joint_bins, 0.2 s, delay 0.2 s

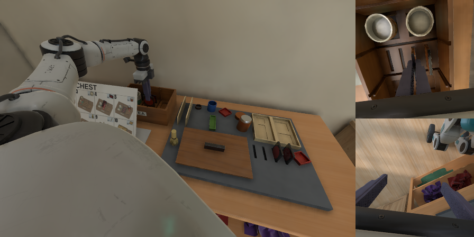R joints 14 99 24 131 -56 111 -131, 250 -351 302, 0 0 -100, 0 100 0, 128. L joints 94 75 -107 57 98 -80 -74, 422 648 76, 0 -1 -100, 82 57 -1, 6. Torso joints 359. Base. Head 49 44. Camera 124 62 532, 47 54 -69, 75 -66 0

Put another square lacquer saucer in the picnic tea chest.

128 127 128 128 128 129 128 255 126 128 128 128 129 130 127 0 128 128 128 128 128 128
